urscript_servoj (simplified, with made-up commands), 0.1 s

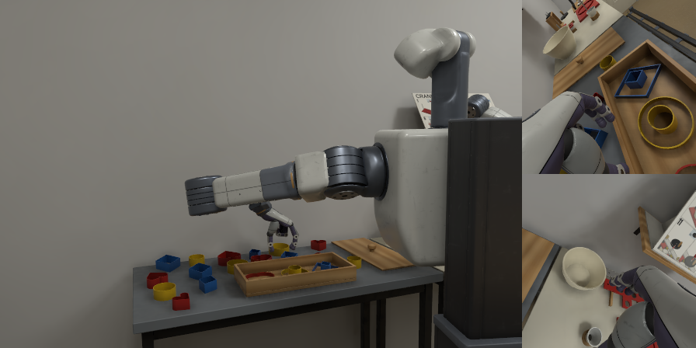R joints 76 54 -44 109 -115 99 -139, 556 -285 1141, 0 0 -100, 100 0 0, 96, tips 15 -12 123, 21 106 124, 4 106 125, -13 107 122, -28 104 102. L joints 63 67 -72 93 111 -61 -59, 517 311 892, 0 0 -100, -27 96 0, 58, tips 15 -10 124, 24 -83 125, 6 -83 125, -10 -40 65, -21 -39 59. Torso joints 686. Base. Camera -766 445 1281, 99 -5 -11, -6 -100 -3
right: servoj([1.3283, 0.9503, -0.7679, 1.9007, -2.0129, 1.7321, -2.4290])
right: rq_move(0)
right: set_thumb([0.015, -0.012, 0.123])
right: set_index([0.021, 0.106, 0.124])
right: set_middle([0.004, 0.106, 0.125])
right: set_ring([-0.013, 0.107, 0.122])
right: set_little([-0.028, 0.104, 0.102])
left: servoj([1.1038, 1.1725, -1.2564, 1.6244, 1.9346, -1.0733, -1.0314])
left: rq_move(101)
left: set_thumb([0.015, -0.010, 0.124])
left: set_index([0.024, -0.083, 0.125])
left: set_middle([0.006, -0.083, 0.125])
left: set_ring([-0.010, -0.040, 0.065])
left: set_little([-0.021, -0.039, 0.059])
set_torso([0.686])
set_base([0.000, 0.000, 0.0000])

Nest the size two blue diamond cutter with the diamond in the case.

right: servoj([1.3233, 0.9528, -0.7685, 1.9030, -2.0141, 1.7275, -2.4282])
left: servoj([1.1443, 1.0974, -1.2759, 1.4231, 1.8857, -0.9973, -0.8903])
left: rq_move(100)
left: set_index([0.024, -0.084, 0.125])
left: set_middle([0.006, -0.084, 0.125])
left: set_ring([-0.010, -0.040, 0.066])
set_torso([0.688])
